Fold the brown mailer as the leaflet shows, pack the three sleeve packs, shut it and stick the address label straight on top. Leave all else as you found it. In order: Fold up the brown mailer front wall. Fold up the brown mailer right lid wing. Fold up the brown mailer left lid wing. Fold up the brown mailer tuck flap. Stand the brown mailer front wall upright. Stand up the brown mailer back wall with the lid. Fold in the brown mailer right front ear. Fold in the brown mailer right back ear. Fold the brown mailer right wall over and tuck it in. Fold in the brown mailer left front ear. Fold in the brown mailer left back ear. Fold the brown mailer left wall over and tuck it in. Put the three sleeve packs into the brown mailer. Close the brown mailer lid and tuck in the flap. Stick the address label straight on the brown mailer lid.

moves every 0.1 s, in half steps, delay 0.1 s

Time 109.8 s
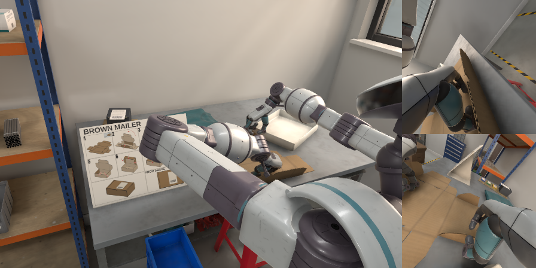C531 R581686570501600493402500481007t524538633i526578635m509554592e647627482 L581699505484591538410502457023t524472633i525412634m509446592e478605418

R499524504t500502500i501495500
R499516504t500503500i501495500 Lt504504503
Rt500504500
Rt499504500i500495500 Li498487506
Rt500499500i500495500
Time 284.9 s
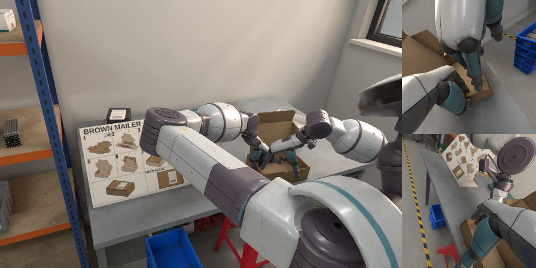C531 R587673479510599495412511547085t522486652i522629653m508554593e714650455 L566689499482598491413480456000t522447652i526423654m509444579e477600417

R452476503500488500500 L446510496498492501500
R470484503500492500500 L448510496498490501500e476494478
R489494502 L452508495498490501500
L468508495
hold
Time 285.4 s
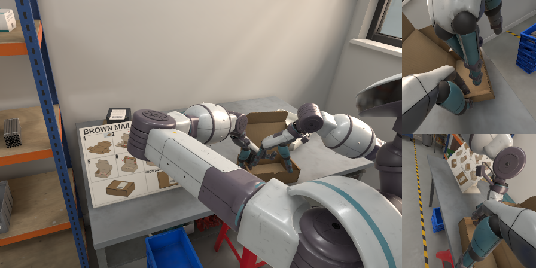C531 R580669479510599496409511540085t522486652i522629653m508554593e705651460 L554688498483598489416480449000t521448652i526424654m509444579e470599411

hold
Lt507475489
L500500502500500500500
hold
hold
hold
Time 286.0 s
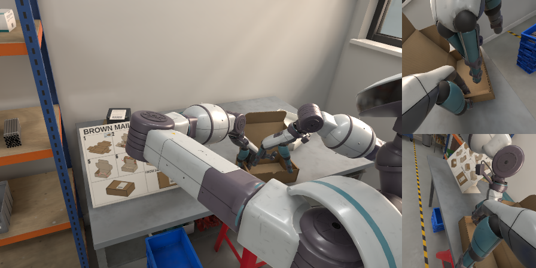C531 R580669479510599496409511540085t522486652i522629653m508554593e705651460 L554688498484598489416481449000t522448652i526424654m509444579e469599410

L500502498
Li503525490
R495504497500506500500 Lt503488496i500512496
R486510491500518500500 Lt499500500i499500500
R481514485500526500500 Lt499501500i499499500
R479516483500528500500
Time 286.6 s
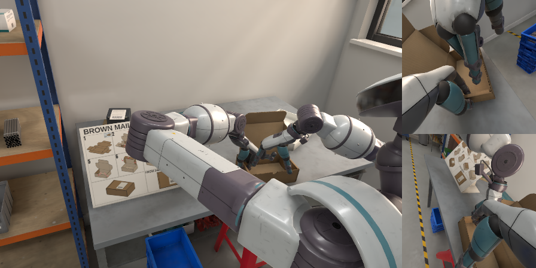C531 R578670478509599495413511548085t522486652i522629653m508554593e703653461 L554688498484598489416480449000t521449652i525423654m509444579e469599410

R481514483500528500500 Lt501500500i500499500
R484508482500530498500 Lt501501500i500499500
R500482484500524498500 Lt501506500i499495500m500500501
R525446489 Lt501514500i498492500m500501507
R547416501 L500500498501506496500t500515500i497492500m500502509
